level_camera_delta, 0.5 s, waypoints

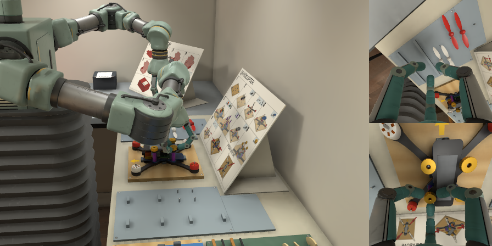R -27 516 1075, 0 100 0, 45 0 89, 27, tips 0 -22 131, 19 10 131, -19 11 131. L -87 442 1401, 0 100 0, 100 0 7, 25, tips 0 21 147, 18 -10 147, -18 -10 146. Base. Camera 572, 1 37 93, 100 -2 0

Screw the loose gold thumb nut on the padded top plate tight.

R500498500500393500502t500499502i501501501m499500502 L500500500500500500501t500500500i500500499m500500500 B500500500
